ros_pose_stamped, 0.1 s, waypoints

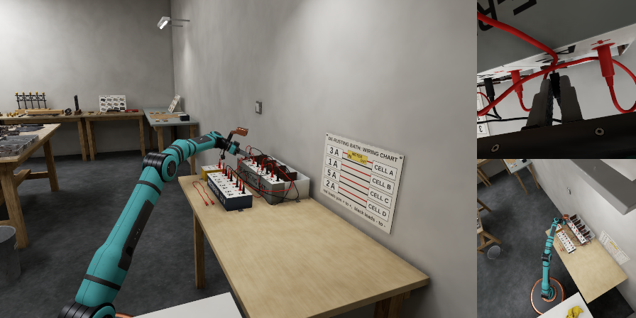R 1024 503 144, 77 -47 -43, 51 86 0, 11. Camera 77 -890 619, 51 81 -28, 85 -53 1
pose: {position: {x: 1.0240, y: 0.5032, z: 0.1444}, orientation: {x: 0.224, y: 0.814, z: -0.145, w: 0.516}}
gripper: {position: 0.0106}

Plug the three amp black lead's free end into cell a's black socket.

pose: {position: {x: 1.0241, y: 0.5032, z: 0.1394}, orientation: {x: 0.228, y: 0.816, z: -0.145, w: 0.511}}
gripper: {position: 0.0003}
